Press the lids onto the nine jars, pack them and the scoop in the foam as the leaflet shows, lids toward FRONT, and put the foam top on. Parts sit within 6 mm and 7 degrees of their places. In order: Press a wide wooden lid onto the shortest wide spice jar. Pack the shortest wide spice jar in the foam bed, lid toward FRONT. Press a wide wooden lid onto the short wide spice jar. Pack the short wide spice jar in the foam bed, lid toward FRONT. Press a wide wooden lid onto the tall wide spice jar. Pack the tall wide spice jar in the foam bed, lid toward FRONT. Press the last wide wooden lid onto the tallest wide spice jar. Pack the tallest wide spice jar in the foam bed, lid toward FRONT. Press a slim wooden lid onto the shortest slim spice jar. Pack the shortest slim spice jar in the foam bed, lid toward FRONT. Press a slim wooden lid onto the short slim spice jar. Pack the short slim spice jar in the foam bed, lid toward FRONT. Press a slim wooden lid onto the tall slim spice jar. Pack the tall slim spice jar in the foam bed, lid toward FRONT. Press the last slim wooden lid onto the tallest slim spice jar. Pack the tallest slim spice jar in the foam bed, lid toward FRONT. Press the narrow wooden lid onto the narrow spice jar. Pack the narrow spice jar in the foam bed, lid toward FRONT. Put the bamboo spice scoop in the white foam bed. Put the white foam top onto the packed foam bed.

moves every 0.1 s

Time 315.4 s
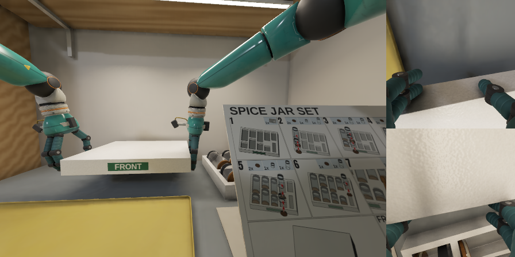C504 R500530364493598516500484599100t500441646i512558647m488558646e558449311 L404530354515597519502481598078t500548646i512453647m488453647e389449273

R538476493500500500500e537476490 L551477492t500501499e505482498
R540481494e538482489 L554482494500500499500e512482503
R543490495e539490489 L556490494e518482507
R544490498500499501500i500500499e538491487 L557489497e521482509
R545498498t500500499e535497488 L558498496m500500499
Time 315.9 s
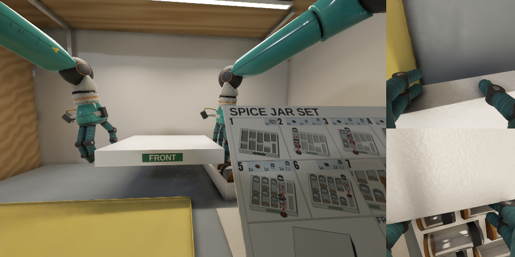C504 R525523362493598516498484599100t500441646i512558647m488558646e580441306 L431523351514597519500481598078t500548645i512453647m488453647e396439275

R544498500 L558498498500500499500
R544498502 L558498501m500500499
R545499503500499500500 L558499502
R544498505 L558498503500500499500
R544498506e524503486 L558498504
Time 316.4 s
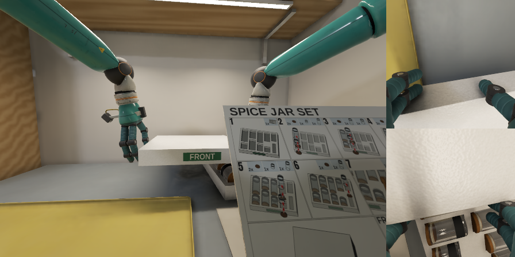C504 R549523364493599516497484599100t500441645i512558646m488558646e597443298 L456523352514597519499481598078t500548645i512453647m488453646e412436283

R544499507501499501500e520501487 L558498505
R544498508t500500501 L558498506501500499500
R544498508 L558498506
R544499508 L558498506t500500501e545506510
R544499508500499500500 L558499506500500498500
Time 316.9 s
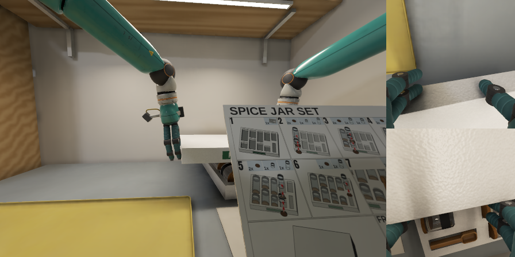C504 R578523369492598516496484599100t500441646i512558646m488558646e608446292 L488522356514597519498481598078t500548645i512453647m488453646e434438290

R544498508t500501500 L558498506m500501501
R543499508 L557499505500500499500m500501501
R542500508501499500500e504505499 L557499506t500501500
R538500508 L552500505
R531500507i500500501 L545500504
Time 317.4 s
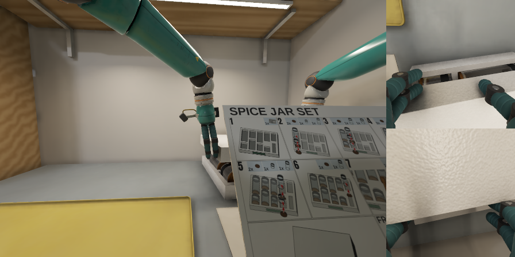C504 R602523373492598516495484599100t500441646i512558646m488558646e611450290 L514523360513597519497481598078t500548646i512453647m488453647e458448292

R522500505 L536501503
R514500504 L528501502501500499500
R504500502 L517500500
R497499501
L505499500t500501499m500501499
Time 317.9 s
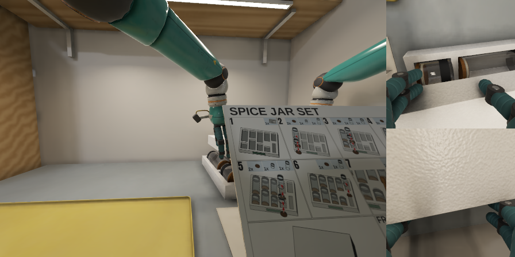C504 R609524374492598516494484598100t500441646i512558647m488558646e612453291 L523523360513597519496481598078t500548646i512453647m488453647e470455290

L504499500
Lt500500499
R496500500i500500499 L503500499
R496504500501499500500 L504505498500500498500
R496509499t500499500i500500499 L504511497501500498500
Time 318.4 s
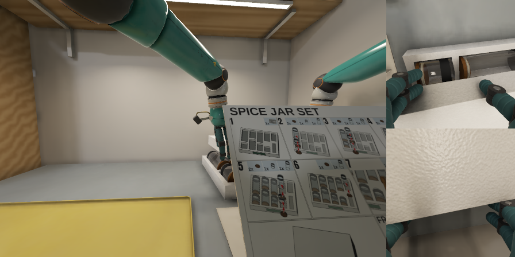C504 R609525374493598516493483598100t500441646i512558647m488558646e612453291 L523525360515597520496481598078t500549645i512453647m488453646e470456290

R495511498501499499500 L504516496501500498500m500500501
R495511498 L504516496501499498500t500500501
R495511499 L505513497
R496509500 L504509498t500500501
R499505501 L501505498
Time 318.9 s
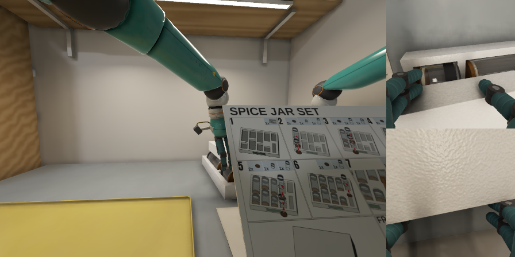C504 R608531374494598517492483598100t500441646i512558646m488558646e613455291 L524532359516596521494480598078t500548646i512453647m488453647e468457291

R503501501501500500500 L497503498
R506501501 L493503499
R508501501 L491502499
R508503501 L492503499
R508504501 L492504499
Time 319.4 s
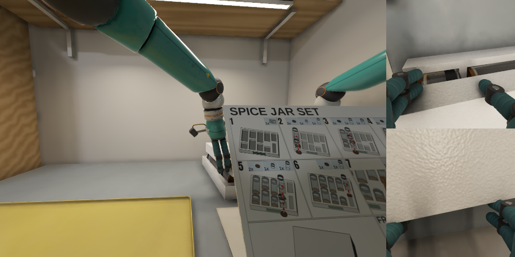C504 R612532374494598518492482598101t500440646i512558646m488558646e613456291 L520534358516596521494480598078t500548646i512453647m488453647e464455292

R508505502 L492505499
R508505502 L492505498
R508506501 L492506499
R508505501 L492506499
R505505501 L495506499
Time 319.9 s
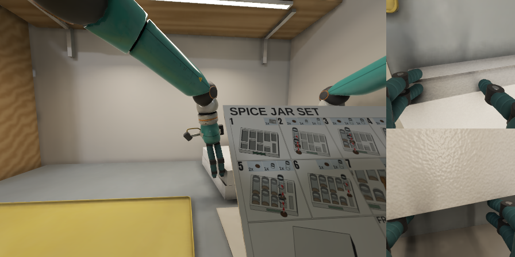C504 R616535375494598518492482598101t500440646i512558646m488558646e612459292 L516536357516596521494480598077t500548646i512453647m488453647e460454293

R503504501 L498504499
R501503500 L499503500
R501500500 L499501500
R503491500e499494501 L495500499
R504480501 L491497499
